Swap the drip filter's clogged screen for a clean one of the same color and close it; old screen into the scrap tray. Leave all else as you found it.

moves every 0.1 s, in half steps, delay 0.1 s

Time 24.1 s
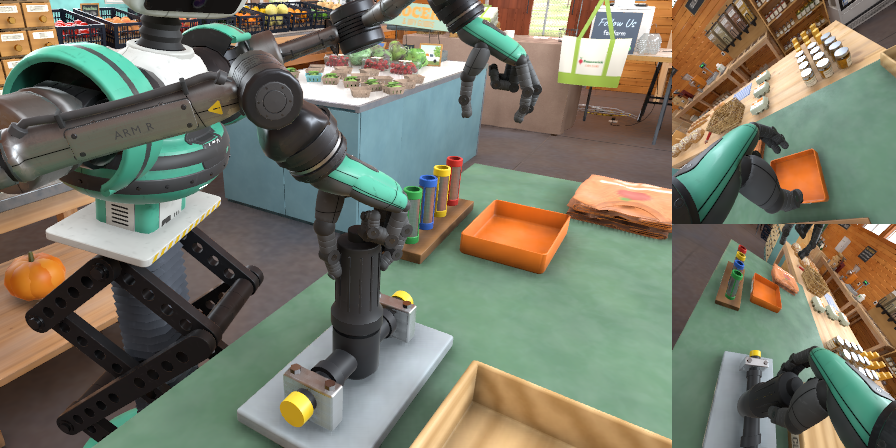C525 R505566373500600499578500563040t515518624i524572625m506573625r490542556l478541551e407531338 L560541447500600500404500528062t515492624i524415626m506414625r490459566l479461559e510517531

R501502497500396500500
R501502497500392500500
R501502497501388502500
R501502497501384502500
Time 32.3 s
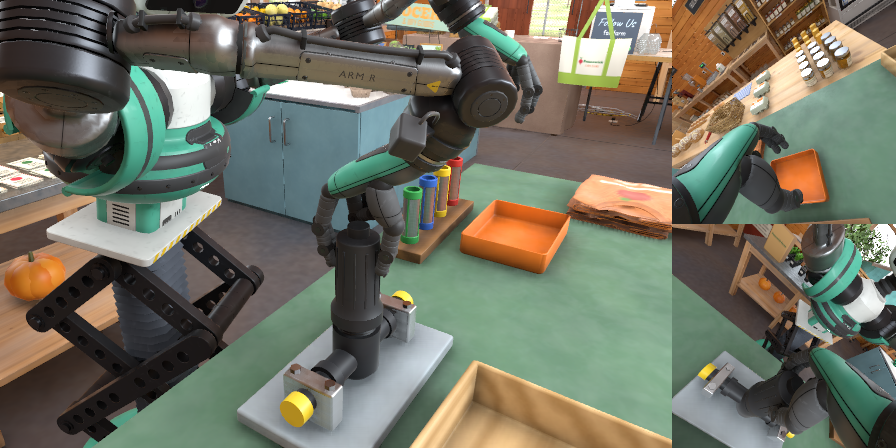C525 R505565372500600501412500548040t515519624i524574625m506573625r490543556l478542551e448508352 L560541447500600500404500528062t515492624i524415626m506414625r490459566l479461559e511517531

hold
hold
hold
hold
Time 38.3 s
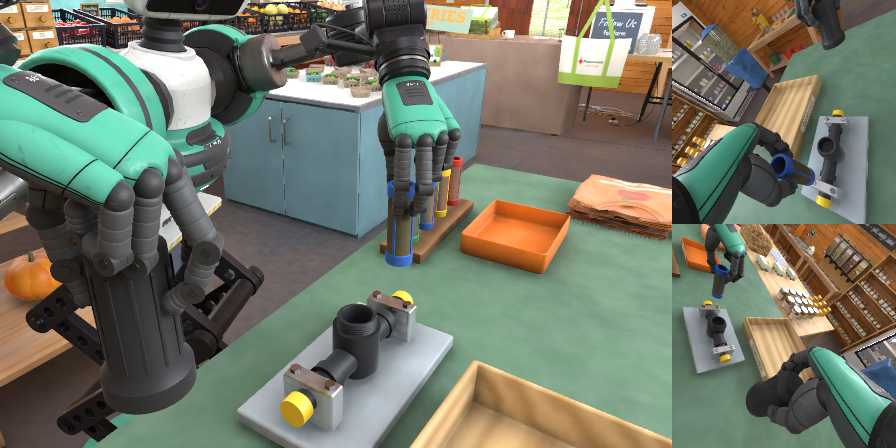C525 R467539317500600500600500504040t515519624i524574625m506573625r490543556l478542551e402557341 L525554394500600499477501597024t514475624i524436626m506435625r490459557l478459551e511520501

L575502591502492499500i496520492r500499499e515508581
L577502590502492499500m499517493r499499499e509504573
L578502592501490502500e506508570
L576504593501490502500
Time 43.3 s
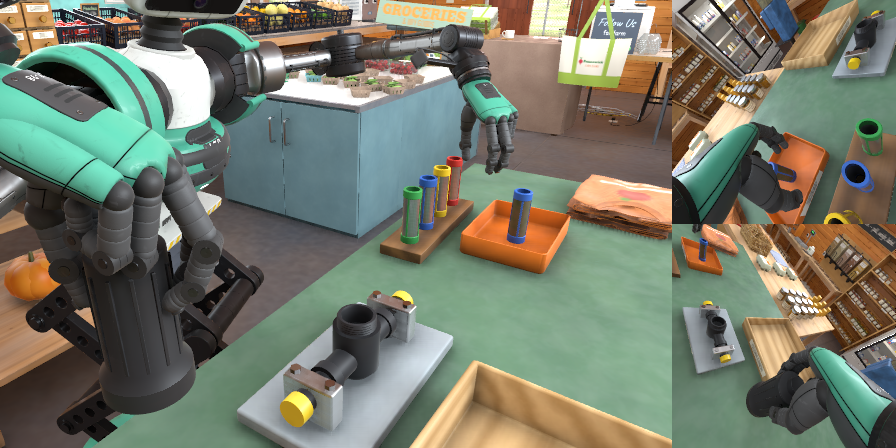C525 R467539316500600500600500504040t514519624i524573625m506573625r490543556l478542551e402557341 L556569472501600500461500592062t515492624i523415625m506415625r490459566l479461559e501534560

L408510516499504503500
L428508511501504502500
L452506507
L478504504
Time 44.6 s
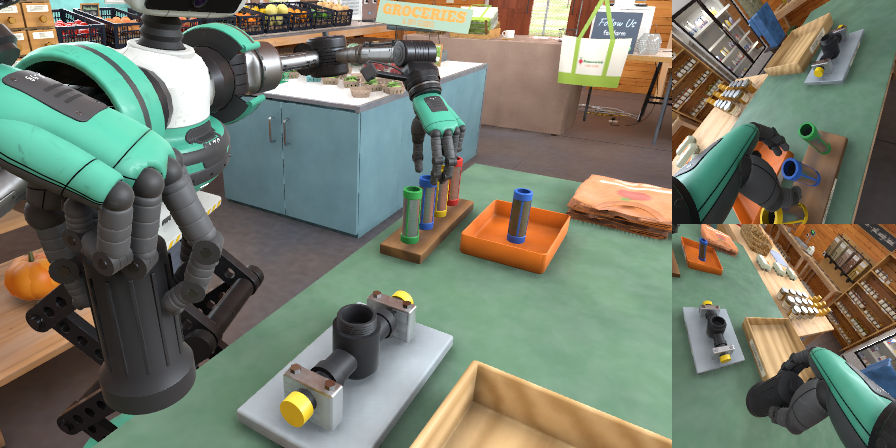C525 R467539316500600500600500504040t514519624i524573625m506573625r490543556l478542551e402557341 L542577473500600500463500593049t515486624i523422625m506422625r490459566l478461560e494537569

L500528500t500496500i500505500m500505500
L500526500t500496500i500505500m500505500
L498522501t500496500i500505500m500505500
Rt506537487 L498512501t500496500i500505500m500505500
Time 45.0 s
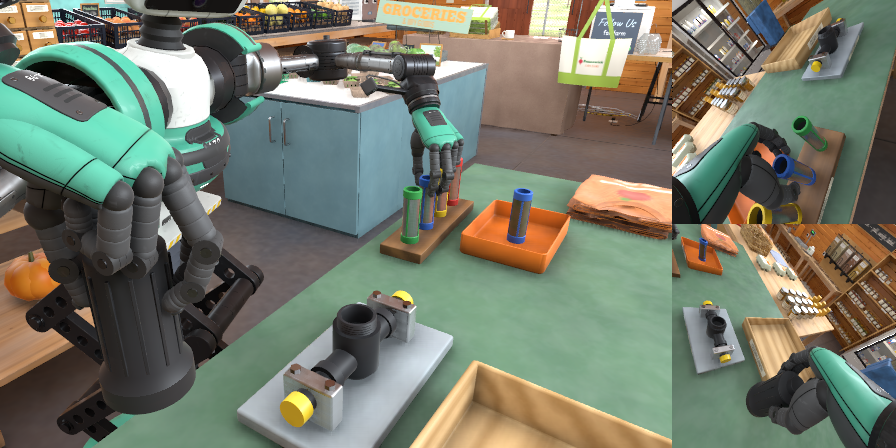C525 R467539316500600500600500504040t514519624i524573625m506573625r490543556l478542551e402557341 L542582473500600500463500593039t515482624i523428625m506428625r490459566l478461560e494539569

L500504500t500496500i500505500m500505500
Lt500496500i500505500m500505500
Lt500495500i500505500m500505500
Lt500495500i500505500m500505500
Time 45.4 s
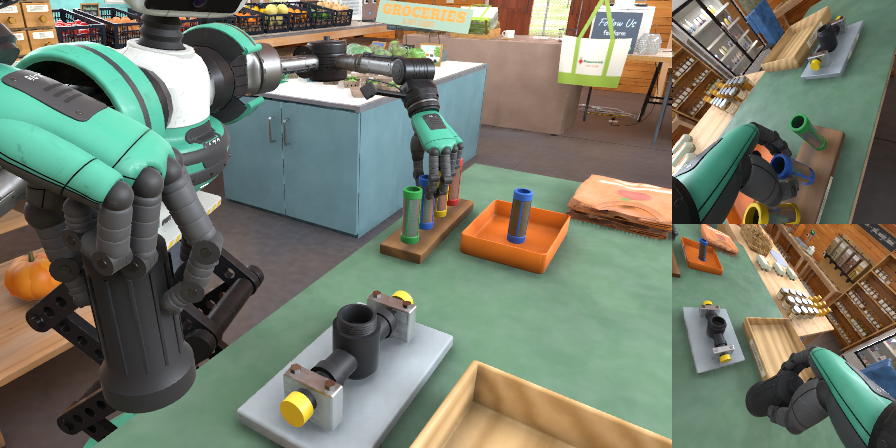C525 R467539316500600500600500504040t516519624i524574625m506573625r490543556l478542551e402557341 L542583473500600500463500593030t515478625i523433626m506433625r490459566l478461560e494539569

Lt500498500i500501500m500501500
Lt501485496i499507498m500506497r500500499l501500499
Lt502471490i498513495m499512494r500500497l501500497
Rt503537487 Lt504463485i498518493m499517492
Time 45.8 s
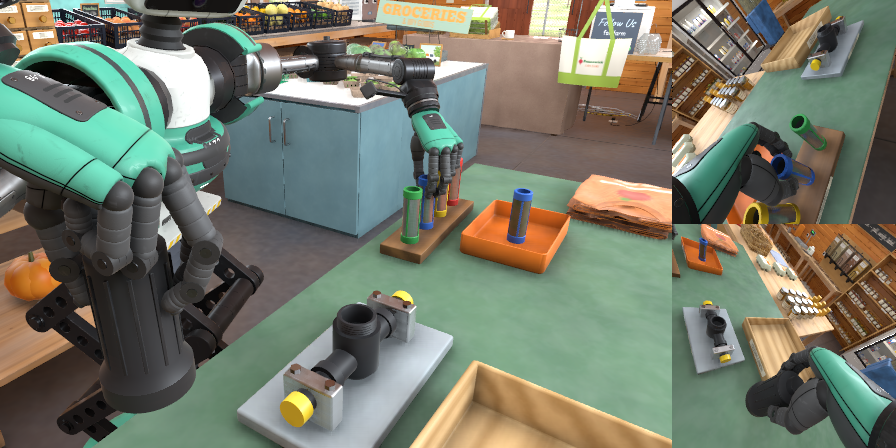C525 R467539316500600500600500504040t516519624i524574625m506573625r490543556l478542551e402557341 L542583473500600500463500593026t515475624i523435625m506434625r490460565l479461558e494539569

Lt503465486r500500497l501500497
L500496500i497519493m500518492r500500497l501499497
L500478500
L500456500r500500497l500500498
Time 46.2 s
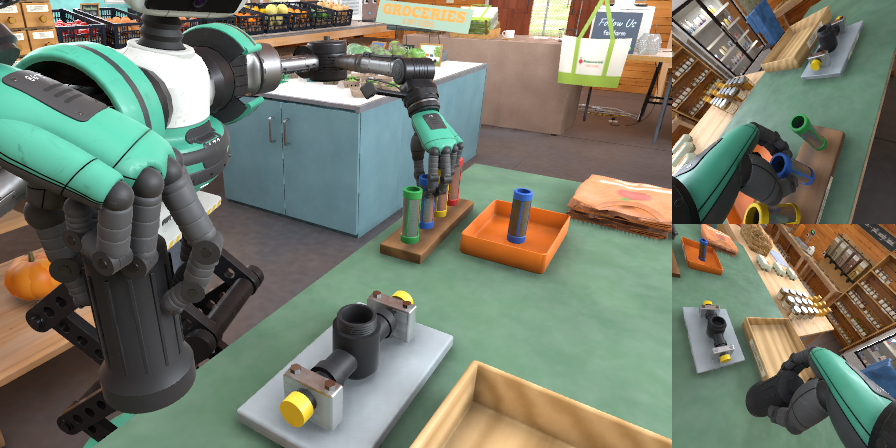C525 R467539316500600500600500504040t516519624i524574625m506573625r490543556l478542551e402557341 L542581473500600500463500593025t516474624i523435625m506434625r490460561l479460555e494538569

L500436500t503465486l500500498e503476497
L500424500501500502500r500499497l500500498
L498414501
L498408496
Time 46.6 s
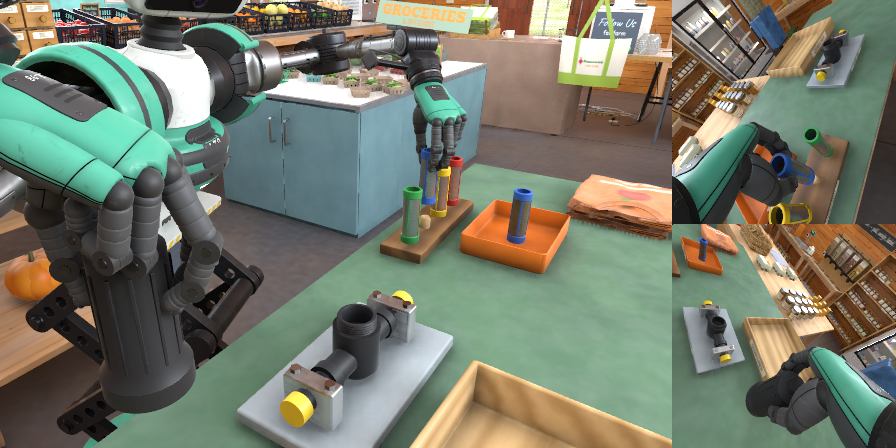C525 R467539316500600500600500504040t516519624i524574625m506573625r490543556l478542551e402557341 L542563473500600500463500593025t516474624i523435625m506434625r490459558l479460552e495533568

L492412477500502500500r500499498l500499499
L483426453500504500500e526464461
L469458418500506500500e535468447
L461486390500506500500r499498499l500499499e542478430
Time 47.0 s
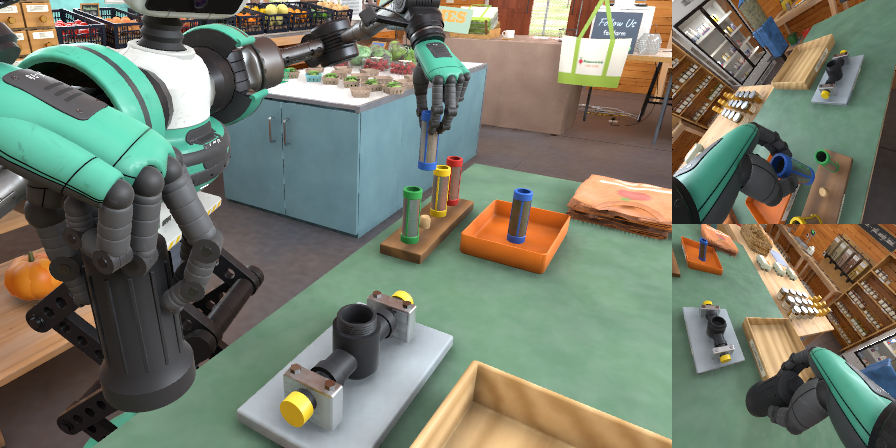C525 R467539317500600500600500504040t516519624i524574625m506573625r490543556l478542551e402557341 L537550459499600500466500594025t516474624i523435625m506434625r490458556l478459551e501527559

L455500380500508500500e543476416
L455502378500508500500
L455504380500508500500
L455500378497508499500
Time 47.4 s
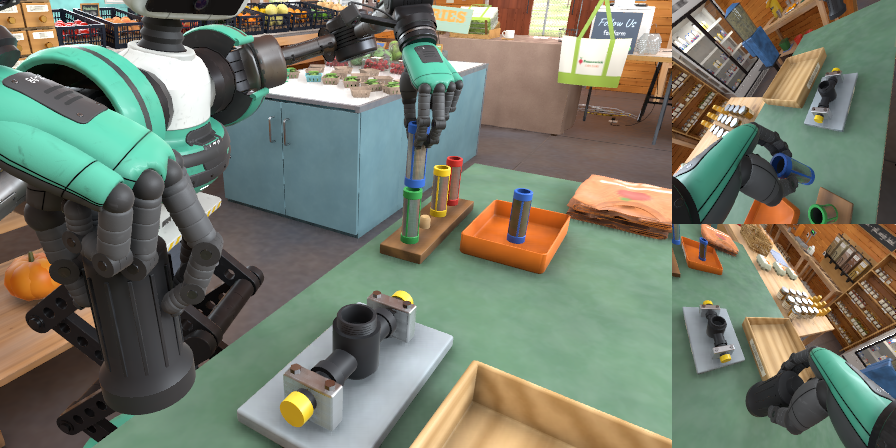C525 R467539316500600500600500504040t516519624i524574625m506573625r490543556l478542551e402557341 L528550432499600501472499596025t516474624i523435625m506434625r489457556l478458551e510522539

L455502378497508499500e516478396
L455502378497508499500
Rt502537487 L455502380497508499500
L455502380497508499500
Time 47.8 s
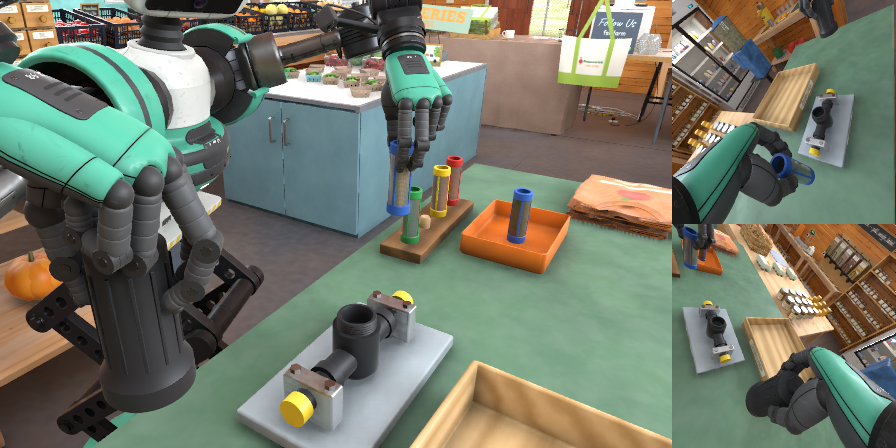C525 R467539316500600500600500504040t515519624i524573625m506573625r490543556l478542551e402557341 L519551409499600500478499597025t516474624i523435625m506434625r489457556l478458551e512519515

L455502380497508499500e481494383
L455504380497506499500e469490384
L456506381499506498500e455484389
L461512390497508499500e450492397
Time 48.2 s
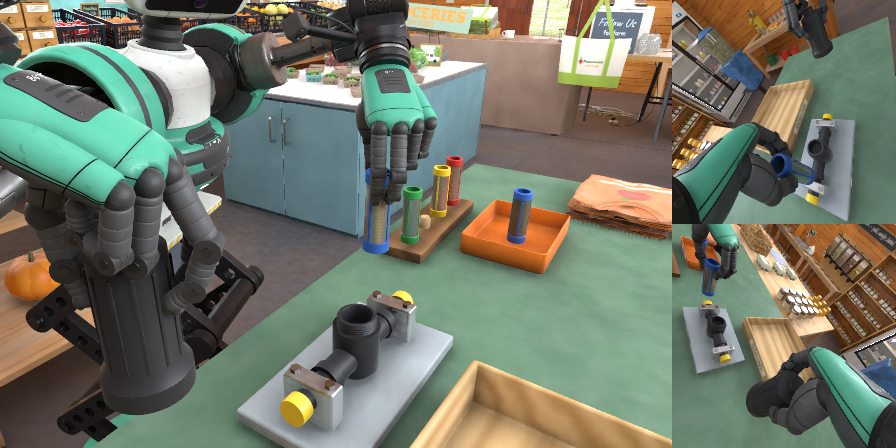C525 R467539316500600500600500504040t514519624i524573625m506573625r490543556l478542551e402557341 L508552379499600501484499599025t516474624i523435625m506434625r489457556l478458551e505516489

L475530426
Rt505537488m500483494 L490544465497502499500
L501532488
hold
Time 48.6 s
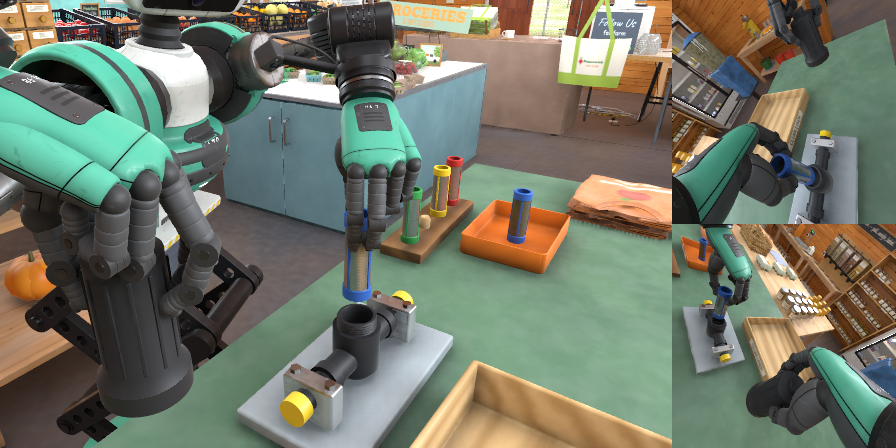C525 R468539316500600500600500504040t515518624i524573625m507573625r490543556l478542551e402557341 L506559371499600500486500599025t516474624i523435625m506434625r489457556l478458551e501519479

hold
L498500501
hold
hold
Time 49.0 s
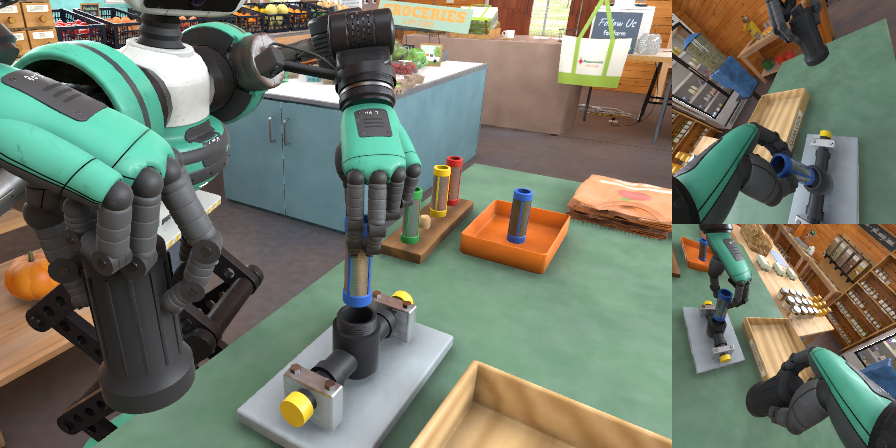C525 R467539316500600500600500504040t515518624i524573625m507573625r490543556l478542551e402557341 L506559371499600500486500599025t516474624i523435625m506434625r489457556l478458551e501519479

hold
hold
L501498502
Lt502465486
hold
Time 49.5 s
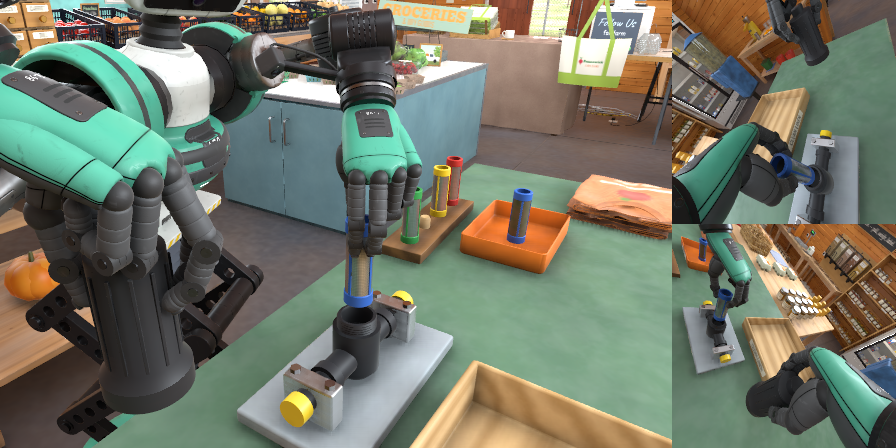C525 R467539316500600500600500504040t515518624i524573625m507573625r490543556l478542551e402557341 L506559372499600500486500599025t515474624i523435625m506434625r489457556l478458551e501519480

hold
L498512501
L498522501501500497500
L498524501
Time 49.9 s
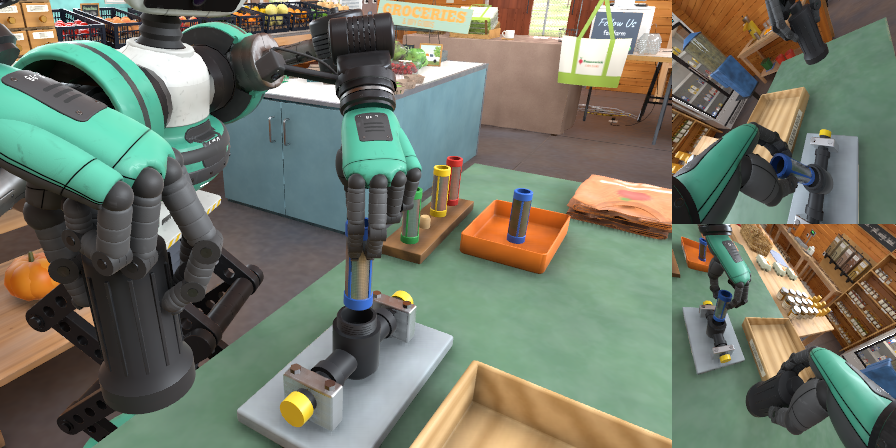C525 R467539316500600500600500504040t515518624i524573625m507573625r490543556l478542551e402557341 L506562372500600500486500599025t515474624i523435625m506434625r489457556l478458551e501520480

L497520499500500500500
L500520500
L500522500
Rt506537487i497479494 L500524500
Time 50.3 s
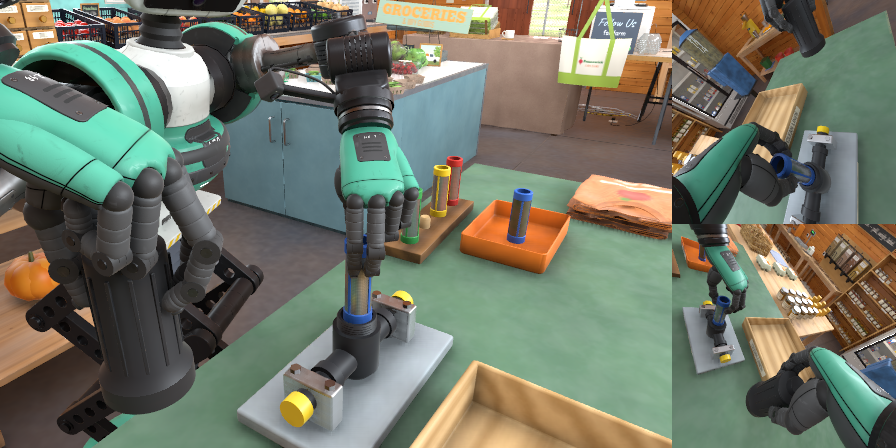C525 R467539316500600500600500504040t515518624i524573625m507573625r490543556l478542551e402557341 L506567371500600500486500599025t515474624i523435625m506434625r489457556l478458551e502523480

L498520501
L499512503
L501506502
hold
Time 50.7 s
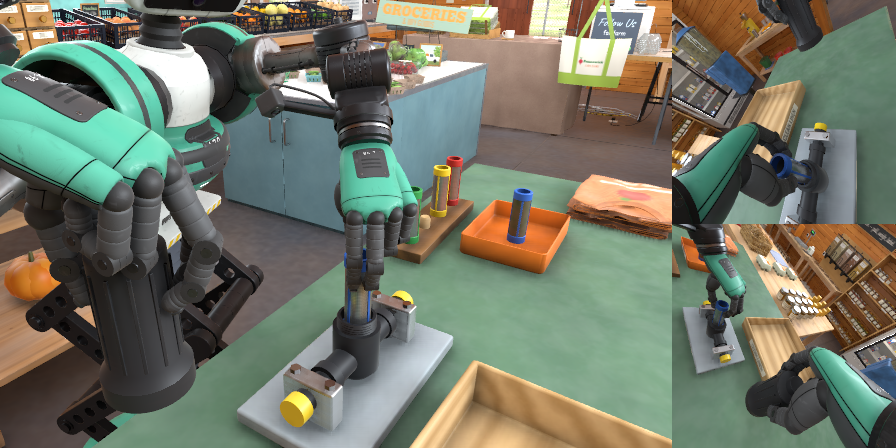C525 R467539316500600500600500504040t517518624i523574625m507573625r490543556l478542551e402557341 L506570372500600500486500599025t515474624i523435625m506434625r489457556l478458551e503524480

hold
Rt503537487
hold
Lt502473491i499514496m499514495
Lt500491498i500505499m500505499
Lt500501500i500499500m500499500
Rt502537488 Lt500501500i499499500
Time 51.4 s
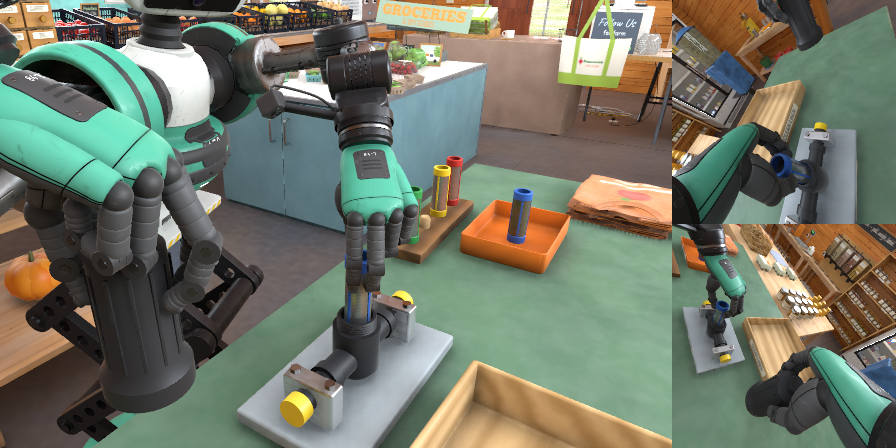C525 R467539316500600500600500504040t517518624i523574625m507573625r490543556l478542551e402557341 L506570372500600500486500599026t515475624i524434625m506434626r489457556l478458551e503524480

Lt500501500i499498500m500498500
L498500501500498500500t500501500i499498500m500498500
Lt500505500i500494500m500495500r500501501l500501501
Lt500510500i500488500m500489500r500501502
